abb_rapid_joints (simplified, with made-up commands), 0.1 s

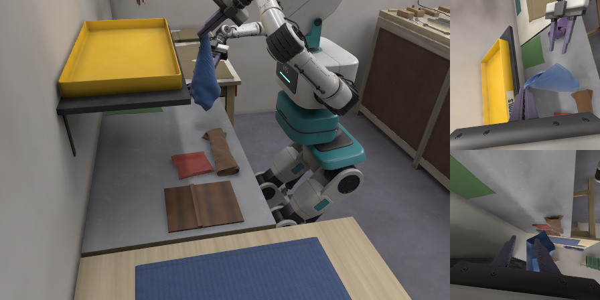R joints 83 101 -78 127 -43 40 -52, 424 -246 179, 53 74 -42, -83 56 -8, 49. L joints 130 10 -73 91 89 -87 -11, 449 -84 395, 67 -32 -67, -71 1 -71, 2. Torso joints 211. Base. Camera 657 1172 756, -19 -80 -56, -97 22 1
T_ROB_R: MoveAbsJ [83.5,101.4,-77.5,127.1,-43.2,39.6,-52.3], v10, fine, tool0;
T_ROB_R: g_MoveTo 49.5;
T_ROB_L: MoveAbsJ [130.5,10.5,-73.4,91.0,89.1,-87.5,-10.9], v10, fine, tool0;
T_ROB_L: g_MoveTo 1.9;
Set_torso [210.7];
Set_base [0.0,0.0,0.0];

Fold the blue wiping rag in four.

T_ROB_L: MoveAbsJ [130.4,10.5,-73.3,90.9,89.2,-87.5,-11.7], v10, fine, tool0;
T_ROB_L: g_MoveTo 0.0;
